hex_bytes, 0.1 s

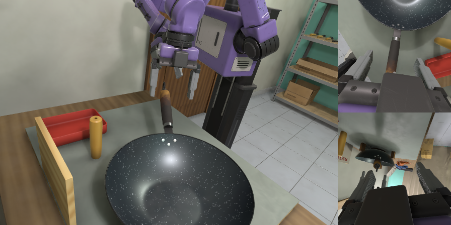R 45 278 778, 26 57 -78, 80 33 50, 94. L 49 254 546, 2 99 -13, -99 0 -15, 94. Base. Camera 463, 8 50 86, 99 -16 0

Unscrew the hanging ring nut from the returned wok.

7DA7B084E86B7AC8C8000800800800800800800000800800800
